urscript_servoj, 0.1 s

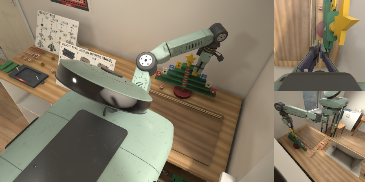R joints -19 117 85 65 73 113 40, 780 -130 247, -2 16 -99, 100 3 -2, 2. Torso joints 577. Base. Camera -133 -242 986, 60 33 -73, 48 -88 0
servoj([-0.3377, 2.0412, 1.4831, 1.1348, 1.2663, 1.9733, 0.7014])
rq_move(251)
set_torso([0.577])
set_base([0.000, 0.000, 0.0000])

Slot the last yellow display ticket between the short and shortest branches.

servoj([-0.1891, 2.0531, 1.5443, 0.8837, 1.3281, 2.0135, 0.8211])
rq_move(254)
